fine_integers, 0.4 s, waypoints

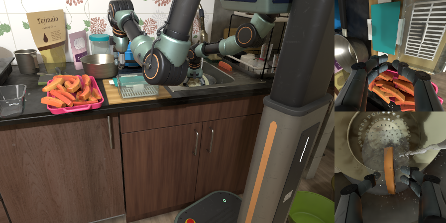R 540 -207 720, 13 -21 -97, -64 -77 8, 42, tips 0 -29 145, 12 29 146, -12 29 146. L 504 261 947, 41 -12 -91, -87 25 -42, 9, tips 0 13 145, 12 -13 147, -12 -13 147. Base. Camera -399 689 1238, 71 -54 -46, -59 -81 3
54043,-20709,72040,28010,-10007,2920,4152,0,-2939,14544,1152,2936,14633,-1151,2910,14643,50386,26061,94722,-17043,22676,-5042,881,0,1321,14514,1151,-1270,14691,-1152,-1269,14692,0,0,0

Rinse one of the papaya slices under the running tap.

54410,-21224,69840,27585,-10016,2216,4031,0,-2911,14568,1152,2866,14660,-1151,2810,14643,50304,26063,94764,-17057,22685,-4978,899,0,1282,14528,1151,-1219,14724,-1151,-1118,14641,-42,59,-7
